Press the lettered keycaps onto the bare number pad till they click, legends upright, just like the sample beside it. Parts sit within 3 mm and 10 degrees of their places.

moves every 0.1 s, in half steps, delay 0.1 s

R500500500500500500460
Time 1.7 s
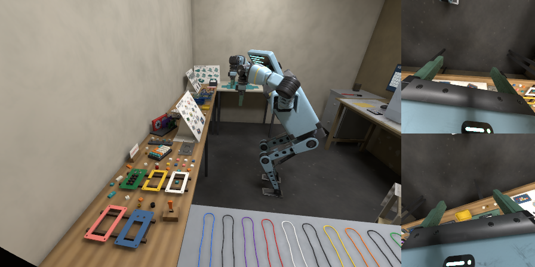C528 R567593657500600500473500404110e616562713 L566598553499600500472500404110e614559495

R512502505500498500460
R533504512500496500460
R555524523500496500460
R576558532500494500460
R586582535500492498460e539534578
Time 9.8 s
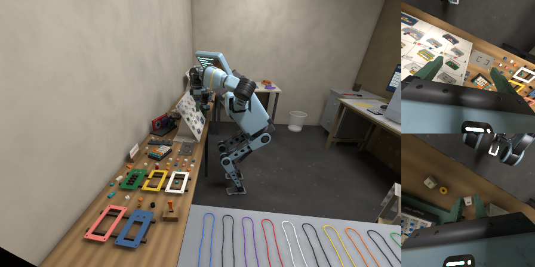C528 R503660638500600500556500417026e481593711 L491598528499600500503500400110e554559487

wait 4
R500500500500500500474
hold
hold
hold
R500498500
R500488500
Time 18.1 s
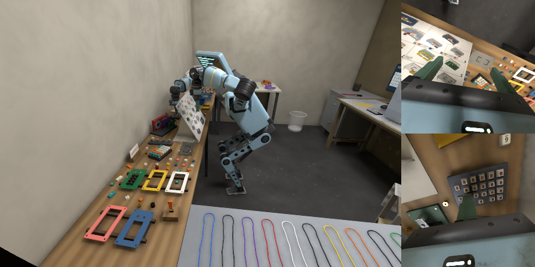C528 R440651640500600500402500518000e481584704 L491598528499600500503500400110e554559487

R500496500
hold
hold
R517482511500504500526
R540466526500506500500
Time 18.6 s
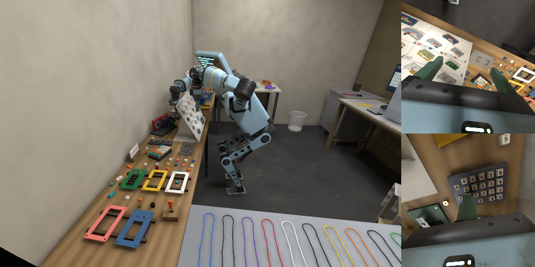C528 R440650640500600500402500518000e481584705 L491598528499600500503500400110e554559487

R571462544500512500500e536464564
R598468558502516498500e547464577
R614476560506518496500e547480577
R619486555508520496500e542498572
R623494547512520495500e531514558
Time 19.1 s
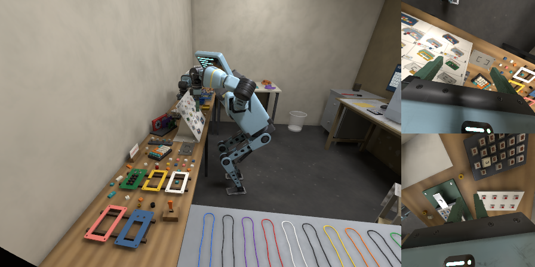C528 R461642652500600502404500529026e490576722 L491598528499600500503500400110e554559487

R625500541516520493500e522512541
R628510527519520489500e505508512
R625518513519518489500e487514491
R602528498517514489500
R573536488515510489500
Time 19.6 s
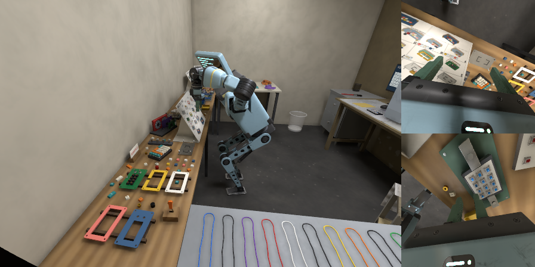C528 R495643661507599515412499547026e495579730 L491598528499600500503500400110e554559487

R543534485510506493500
R521528489504502496500
R508518496
R502510498
R500502498500500500500
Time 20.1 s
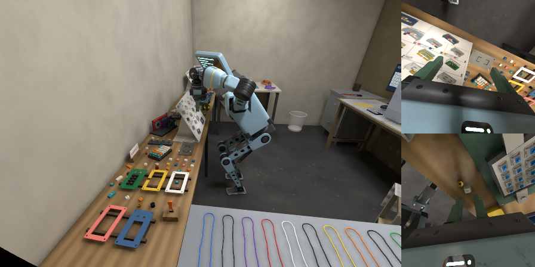C528 R506651659513597522414500551026e488582722 L491598528499600500503500400110e554559488

R500500500
hold
hold
R498520498500508500500
R496538496500514500500
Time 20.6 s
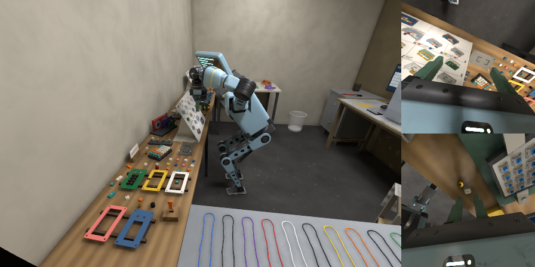C528 R506652659513597522414500552026e488582721 L491598528499600500503500400110e554559488

R498538498e492518496
R502528502e496508496
R504518504
R502508502
hold
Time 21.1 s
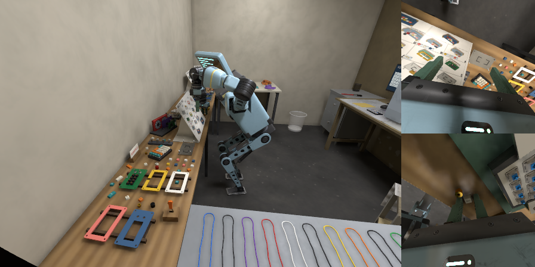C528 R506660659515597521417500556026e487586721 L491598528499600500503500400110e554559487

hold
R500504500500502500474
hold
hold
hold
R500496500
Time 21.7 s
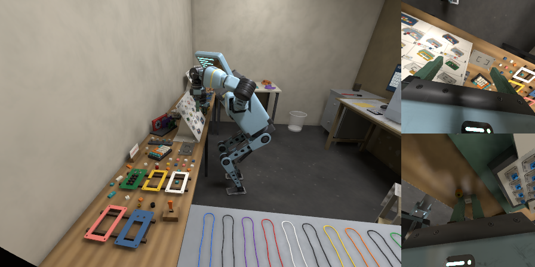C528 R506660659514597521418500557017e487586721 L491598528499600500503500400110e554559488

R498482498
R496456496
R498428498
R486422501500508500500
R464436500498522502500
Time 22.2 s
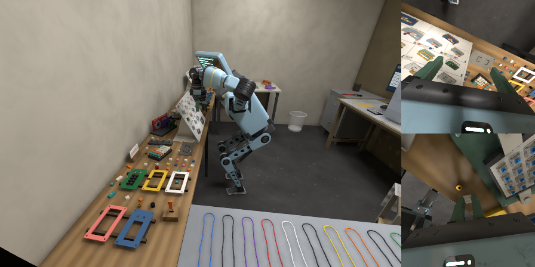C528 R505650658514597521418500557017e489581722 L491598528499600500503500400110e554559488

R436454496496540504500e521478523
R405468491496556504500e513488513
R389478484498564504500e498498496
R384486477498566504500e487500479
R384496469500564504500e478500463
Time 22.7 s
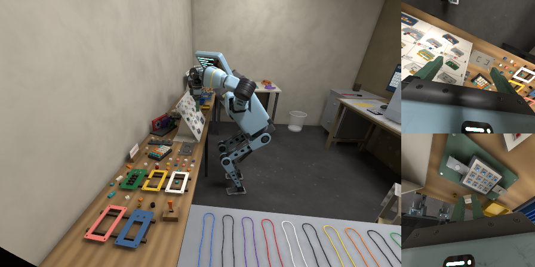C528 R485638656519598511448500585017e492577725 L491598528499600500503500400110e554559488

R386504463502562500500e469506448
R387512454502560498500e462514434
R387522446502554498500e459522422
R405534449500544496500e464526424
R436544460500530496500e473532441
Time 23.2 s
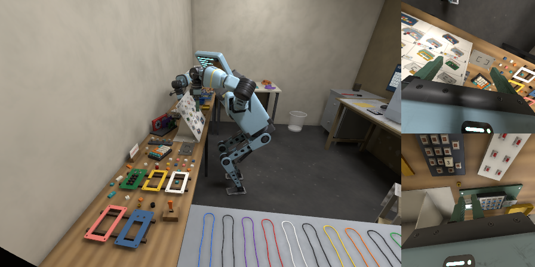C528 R454639645524597500503500600017e484580709 L491598528499600500503500400110e554559488

R464542474500516498500
R487534487
R498522496
R502512500
R500506500
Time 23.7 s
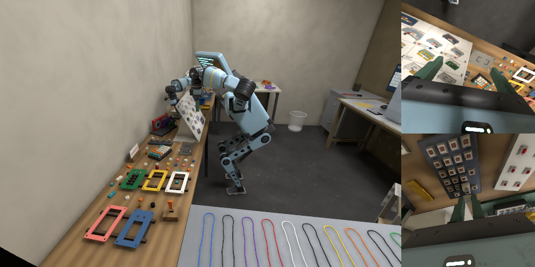C528 R444648639526597496518500598017e479586701 L491598528499600500503500400110e554559488

hold
hold
hold
R502506500
R502510500
R500514500
